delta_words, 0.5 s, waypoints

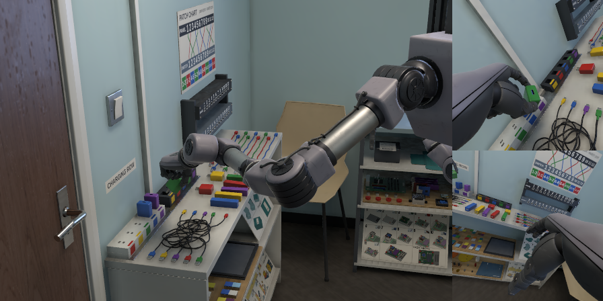R 442 632 1835, -38 91 -15, -83 -26 49, 96, tips 15 -12 123, 26 105 124, 5 106 125, -16 106 122, -40 102 103. L -156 632 1496, -11 95 29, 64 29 -71, 9, tips 20 -38 125, 24 -88 125, 5 -34 76, -11 -33 67, -26 -32 61. Base. Camera 785, -1 34 94, 100 3 0

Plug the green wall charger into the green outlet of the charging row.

R right 0t500500500i500500500r500500500 L left 61 down 21 near 42 tipaway 13 ccw 21 tipright 24 close 9t503477490i498524497m500500500r500500500l500500501 B500500500
